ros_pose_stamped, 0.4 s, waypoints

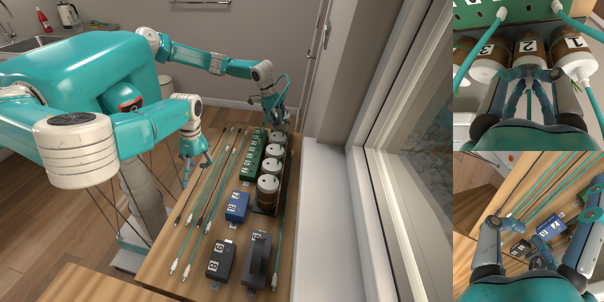R 377 -85 169, 2 0 -100, 100 -3 2, 16, tips 0 -15 111, 96 0 108, 0 15 110, -93 0 112. L 586 278 141, 36 -4 -93, -58 77 -26, 12, tips 0 14 122, 12 0 122, 0 -12 122, -14 0 122. Base. Camera 628 -539 672, -24 72 -66, 96 29 -4
right_pose: {position: {x: 0.3774, y: -0.0854, z: 0.1694}, orientation: {x: 0.717, y: 0.697, z: 0.010, w: 0.007}}
right_gripper: {position: 0.0160}
right_thumb: {thumb_x: 0.0000, thumb_y: -0.0147, thumb_z: 0.1107}
right_index: {index_x: 0.0959, index_y: 0.0000, index_z: 0.1084}
right_middle: {middle_x: 0.0000, middle_y: 0.0146, middle_z: 0.1102}
right_ring: {ring_x: -0.0927, ring_y: 0.0000, ring_z: 0.1116}
left_pose: {position: {x: 0.5862, y: 0.2781, z: 0.1406}, orientation: {x: -0.330, y: 0.926, z: -0.082, w: 0.166}}
left_gripper: {position: 0.0124}
left_thumb: {thumb_x: 0.0000, thumb_y: 0.0140, thumb_z: 0.1219}
left_index: {index_x: 0.0121, index_y: 0.0000, index_z: 0.1224}
left_middle: {middle_x: 0.0000, middle_y: -0.0118, middle_z: 0.1223}
left_ring: {ring_x: -0.0138, ring_y: 0.0000, ring_z: 0.1224}
base: {forward: 0.0000, left: 0.0000, turn_left: 0.000}

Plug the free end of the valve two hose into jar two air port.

right_pose: {position: {x: 0.3582, y: -0.0251, z: 0.1169}, orientation: {x: 0.702, y: 0.710, z: 0.034, w: 0.030}}
right_gripper: {position: 0.0129}
right_thumb: {thumb_x: 0.0000, thumb_y: -0.0135, thumb_z: 0.1107}
right_index: {index_x: 0.0958, index_y: 0.0000, index_z: 0.1084}
right_middle: {middle_x: 0.0000, middle_y: 0.0138, middle_z: 0.1106}
right_ring: {ring_x: -0.0956, ring_y: 0.0000, ring_z: 0.1087}
left_pose: {position: {x: 0.5683, y: 0.2803, z: 0.1512}, orientation: {x: -0.324, y: 0.927, z: -0.085, w: 0.167}}
left_gripper: {position: 0.0597}
left_thumb: {thumb_x: 0.0000, thumb_y: 0.0393, thumb_z: 0.1225}
left_index: {index_x: 0.0388, index_y: 0.0000, index_z: 0.1229}
left_middle: {middle_x: 0.0000, middle_y: -0.0390, middle_z: 0.1229}
left_ring: {ring_x: -0.0385, ring_y: 0.0000, ring_z: 0.1229}
base: {forward: 0.0001, left: 0.0000, turn_left: 0.000}
